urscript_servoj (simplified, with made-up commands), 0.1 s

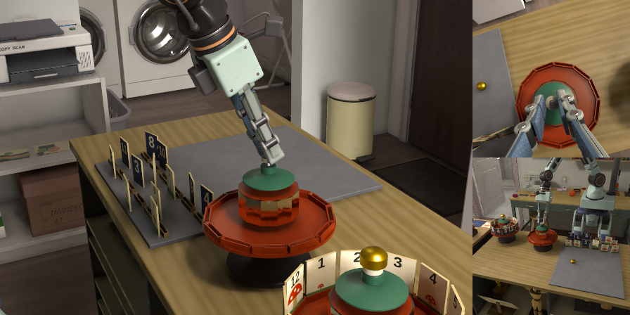R joints 57 29 23 105 8 29 -43, 518 -302 213, 41 -1 -91, -3 -100 -1, 21. Torso joints 400. Base. Camera 119 -1088 582, 37 84 -40, 91 -42 -3
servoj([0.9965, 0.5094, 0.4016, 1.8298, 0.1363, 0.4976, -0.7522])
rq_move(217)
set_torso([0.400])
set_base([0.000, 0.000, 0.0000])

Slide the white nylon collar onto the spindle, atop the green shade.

servoj([0.9948, 0.5187, 0.4000, 1.8336, 0.1351, 0.4850, -0.7540])
rq_move(235)
set_base([0.000, 0.000, -0.0001])
